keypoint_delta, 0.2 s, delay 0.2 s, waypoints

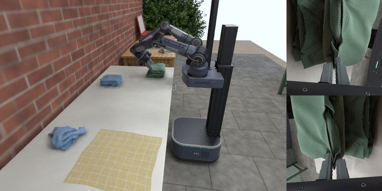R 73 566 1782, 63 77 -11, -76 64 13, 7. L 53 566 1658, 64 76 -11, 75 -65 -13, 6. Base. Camera 1457, -1 46 89, 100 3 0

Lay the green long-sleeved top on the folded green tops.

R485528503510487499519484497 L485527503509489498519485496 B500499500
